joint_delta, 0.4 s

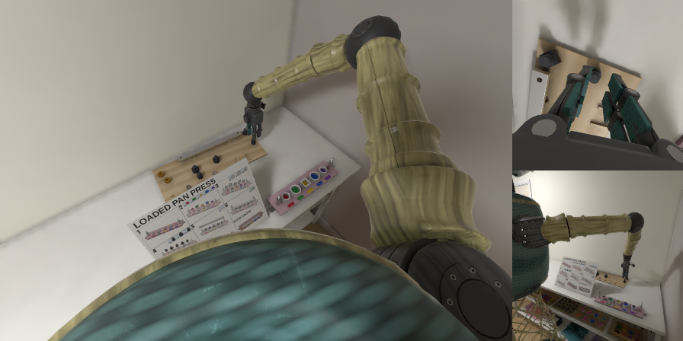R joints 100 31 40 77 -67 -51 -73, 858 -285 89, -1 -1 -100, -96 -29 1, 28. Torso joints 835. Base. Head -20 54. Camera 120 -25 853, 55 -20 -81, -34 -94 0

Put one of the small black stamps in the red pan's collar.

R491492500488501507500500 E500500
